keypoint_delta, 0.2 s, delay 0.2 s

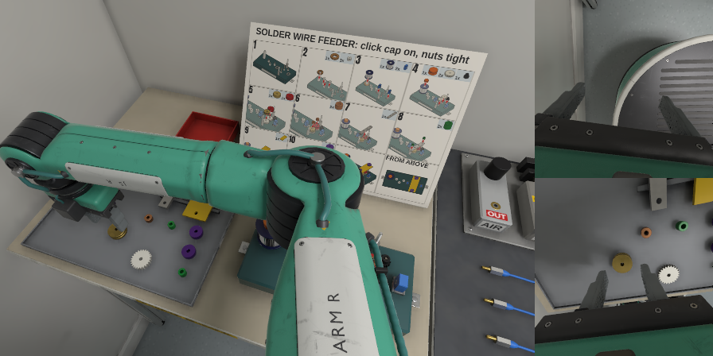R -318 517 292, 0 100 1, 95 1 -32, 49. L -439 1002 21, 4 99 15, 91 2 -41, 110. Camera 1434, -3 80 60, 100 3 0

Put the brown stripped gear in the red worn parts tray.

R562419484501500499501499499 L500500500500500500500500500
